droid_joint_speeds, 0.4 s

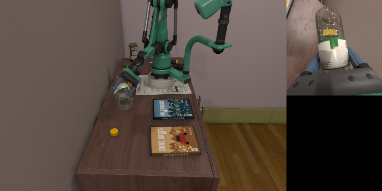R joints -29 4 158 -11 37 129, 297 145 112, 75 29 -59, 65 -20 73, 59. Camera 555 783 527, -41 -74 -54, -86 51 -4

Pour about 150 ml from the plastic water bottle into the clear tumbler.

[0.02, -0.01, 0.01, 0.06, -0.05, -0.02, 0.26]
